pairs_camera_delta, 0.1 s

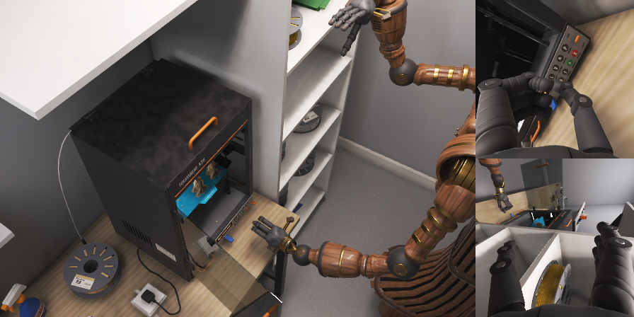R 323 -373 1409, -60 80 -10, -32 -34 -88, 126, tips 0 -75 145, 23 74 147, 0 74 147, -23 74 147. L 71 253 1757, -69 -39 61, 44 46 78, 0, tips 0 1 145, 23 -11 108, 0 -11 108, -23 -11 108. Camera 1611, -3 -64 -77

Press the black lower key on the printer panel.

R: position x=+0 y=+0 z=+0 index index_x=+0 index_y=+0 index_z=+0 middle middle_x=+0 middle_y=+0 middle_z=+0 ring ring_x=+0 ring_y=+0 ring_z=+0 | L: position x=-21 y=-10 z=+25 rotation rx=-2.8 ry=-0.2 rz=+0.2 thumb thumb_x=+0 thumb_y=+0 thumb_z=+0 index index_x=+0 index_y=+0 index_z=+0 middle middle_x=+0 middle_y=+0 middle_z=+0 ring ring_x=+0 ring_y=+0 ring_z=+0
